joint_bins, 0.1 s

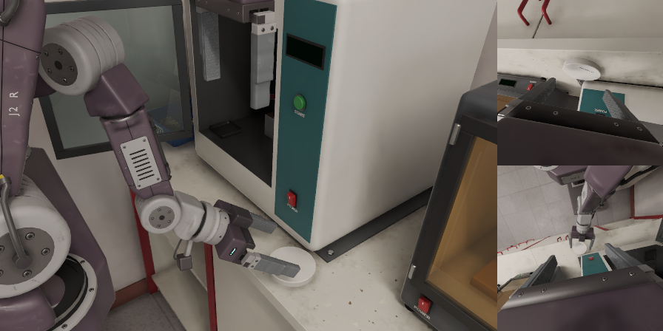R joints -7 8 75 0 96 7, 379 -150 1290, 0 0 -100, 0 100 0, 110. L joints -55 59 108 43 -46 -10, 467 -166 943, 78 -26 -57, 32 95 1, 110. Torso joints 747. Camera 82 -604 1506, 49 68 -54, 82 -58 0

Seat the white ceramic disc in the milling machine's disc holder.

128 128 128 128 128 128 255 127 128 126 131 129 126 255 128
